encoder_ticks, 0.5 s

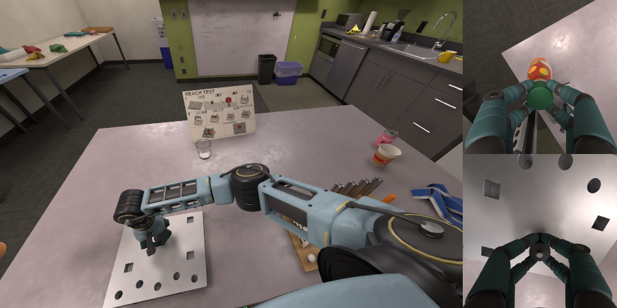R joints 63 -6 -89 67 -117 83 163, 417 105 817, 0 0 -100, -3 100 0, 2, tips 19 -9 130, 19 10 130, -19 11 130, -19 -11 130. L joints 113 65 -93 71 -87 110 -35, 491 471 1146, 0 0 -100, 74 -67 0, 16, tips 19 16 130, 19 -16 130, -19 -13 130, -19 12 130. Torso joints 722. Base. Camera 128 -31 1425, 64 -31 -70, -43 -90 0
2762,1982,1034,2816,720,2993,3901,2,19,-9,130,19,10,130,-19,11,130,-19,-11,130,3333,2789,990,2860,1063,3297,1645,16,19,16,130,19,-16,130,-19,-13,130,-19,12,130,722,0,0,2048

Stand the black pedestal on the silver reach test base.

2762,1983,1031,2814,721,2990,3883,21,18,-20,131,19,20,131,-19,20,131,-19,-20,130,3335,2788,991,2860,1063,3300,1645,0,17,-9,117,24,21,105,-14,15,114,-14,-17,112,722,0,0,2048
